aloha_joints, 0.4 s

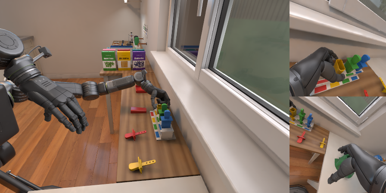R joints 131 12 -82 101 -94 98 -91, 434 47 262, 0 0 -100, 100 0 0, 96, tips 15 -12 123, 21 106 124, 4 106 125, -13 107 122, -28 104 102. L joints 64 49 -18 50 96 -63 12, 674 451 94, 26 -81 -53, -95 -30 -1, 39, tips 15 -10 124, 15 -84 126, 7 -43 74, -10 -40 65, -21 -38 59. Torso joints 184. Camera 723 -244 539, -17 86 -49, 98 21 2
[1.120, 0.861, -0.321, 0.873, 1.670, -1.096, 0.206, 0.41, 0.015, -0.010, 0.124, 0.015, -0.084, 0.126, 0.007, -0.043, 0.074, -0.010, -0.040, 0.065, -0.021, -0.038, 0.059, 2.288, 0.203, -1.425, 1.760, -1.634, 1.712, -1.594, 1.00, 0.015, -0.012, 0.123, 0.021, 0.106, 0.124, 0.004, 0.106, 0.125, -0.013, 0.107, 0.122, -0.028, 0.104, 0.102, 0.184]

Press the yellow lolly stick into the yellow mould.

[1.337, 0.863, -0.436, 0.841, 1.570, -1.323, 0.133, 0.41, 0.015, -0.010, 0.124, 0.015, -0.084, 0.126, 0.007, -0.044, 0.073, -0.010, -0.040, 0.066, -0.021, -0.038, 0.059, 2.287, 0.204, -1.425, 1.762, -1.634, 1.712, -1.594, 1.00, 0.015, -0.012, 0.123, 0.021, 0.106, 0.124, 0.004, 0.106, 0.125, -0.013, 0.107, 0.122, -0.028, 0.104, 0.102, 0.184]
